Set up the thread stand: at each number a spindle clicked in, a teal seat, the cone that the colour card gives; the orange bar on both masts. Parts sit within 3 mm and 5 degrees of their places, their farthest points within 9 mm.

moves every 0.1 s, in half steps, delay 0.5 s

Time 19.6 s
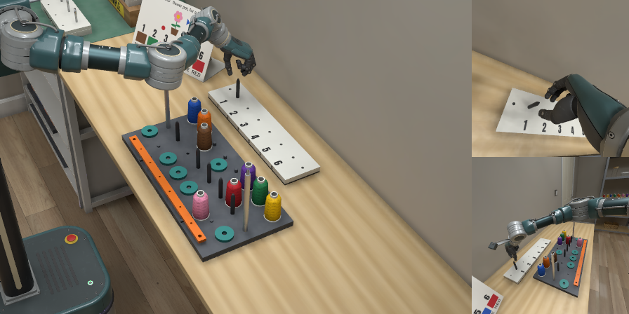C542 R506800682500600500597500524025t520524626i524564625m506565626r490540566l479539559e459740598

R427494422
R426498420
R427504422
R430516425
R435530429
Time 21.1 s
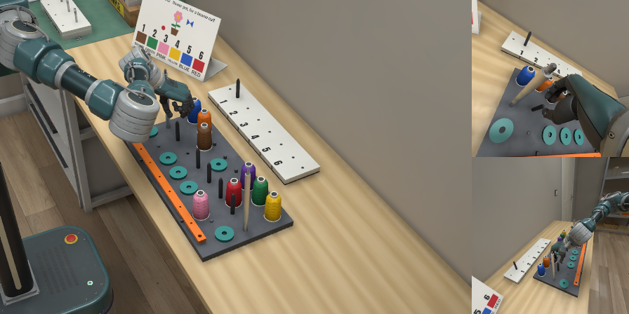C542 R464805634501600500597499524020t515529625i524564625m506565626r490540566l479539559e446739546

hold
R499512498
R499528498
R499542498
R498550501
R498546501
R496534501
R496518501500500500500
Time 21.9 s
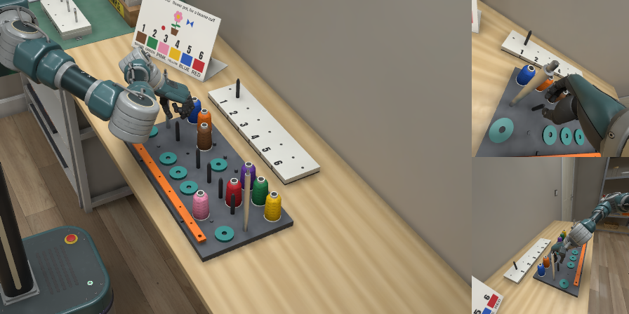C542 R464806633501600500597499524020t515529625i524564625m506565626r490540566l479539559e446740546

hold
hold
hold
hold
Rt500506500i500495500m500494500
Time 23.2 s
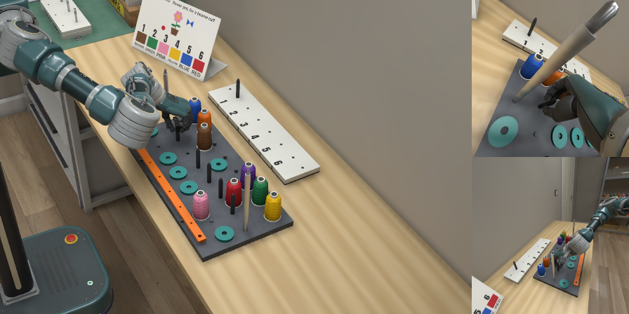C542 R464818633500600500597500524009t515535625i524560625m506559626r490540566l479539559e445745548

R498478501i499498499l500500497
R498456501r500500497e502476491
R496432501e503464489
R501414504m500496498r500501498l500501498
R509406510
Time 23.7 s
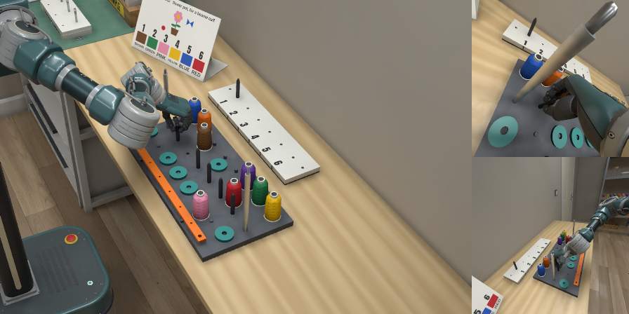C542 R464818633500600500597500524005t515537625i524556626m506557626r490540566l479539559e445745548

R526414524
R550434542
R568460555e528484544
R578482560e529490554
R581498564e528496559
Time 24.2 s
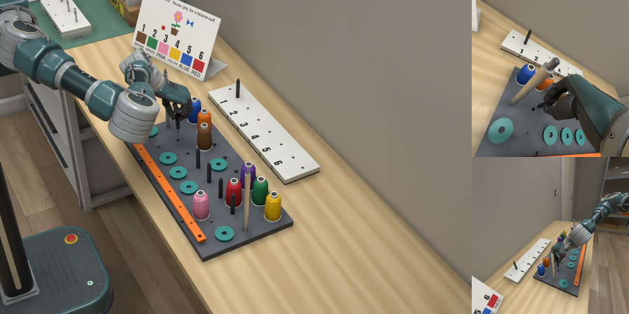C542 R464804633501600500597499524004t515537625i524557625m506557626r490540562l479540556e446739546

R579506564
R579514562
R578518560
R578524560
R576530561e513516578
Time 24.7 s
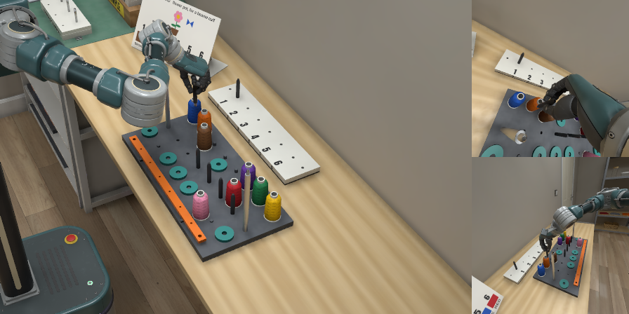C542 R479789644500600500597500524004t515537625i524557625m507557626r490541561l478540555e452733555

R571542556e508518577
R563552550e503524574
R546556536
R525550520
R509538508
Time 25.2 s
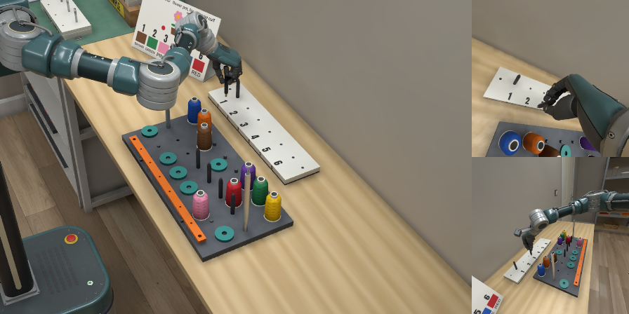C542 R501793661499600500597501524004t515537625i524557625m507557626r490541561l478540555e458736574

hold
hold
hold
hold
hold
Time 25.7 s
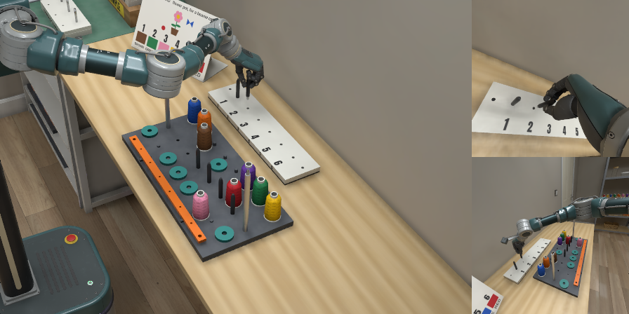C542 R516806672499600500597501524004t515537625i524557625m507557626r490541561l478540555e458741591

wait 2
R493512498
R491526497
R494526495
R499516498
R499512498
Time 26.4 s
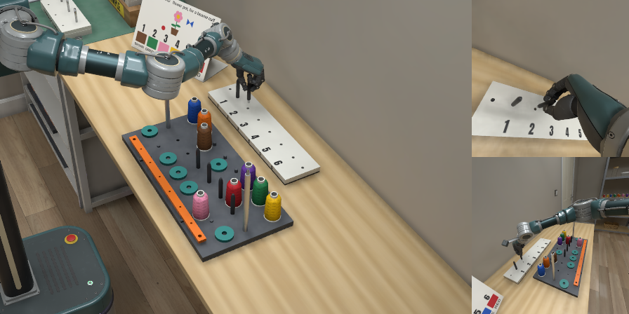C542 R516808673500600500597500524004t515537625i524557625m507557626r490541561l478540555e458743591

R500512500
R500512500
R497512503
R495508504
hold
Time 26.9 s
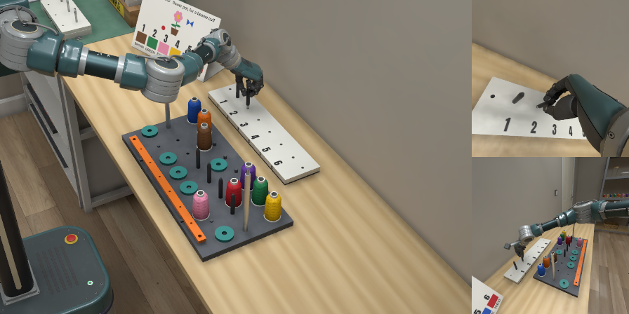C542 R516813672500600500597500524004t515537625i524557625m507557626r490541561l478540555e458745591

Rt501506498m500497499
hold
hold
Rt500503499i500499499m500499499
R498498501t499500500i500499500m500499500
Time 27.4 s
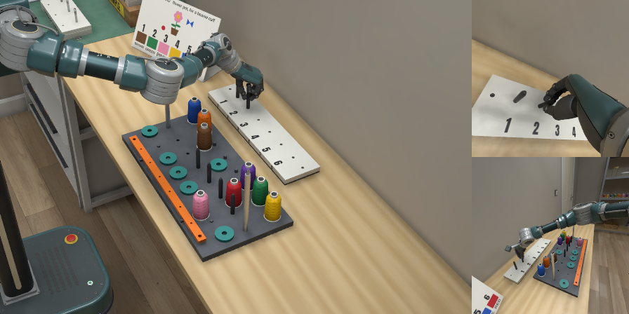C542 R516816672500600500597500524004t515537625i524557625m507556626r490541561l478540555e457747592

Rt500499500i500501500m500501500
Rt500498500i500502500m500502500
Rt500498500i500503500m500503500
Rt500497500i500503500m500503500
Rt500493500i500507500m500506500r500500502l500500502
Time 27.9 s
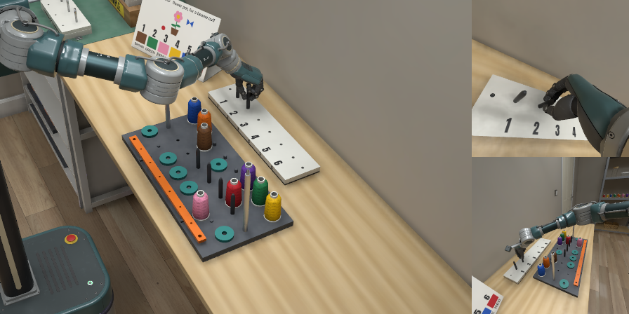C542 R516816672500600500597500524004t516537625i524557625m507557626r490541561l478540555e457747592

Ri500504500
Rt500496500r500500504
Rr500500502l500500502
Rr500500502
Rr500500502
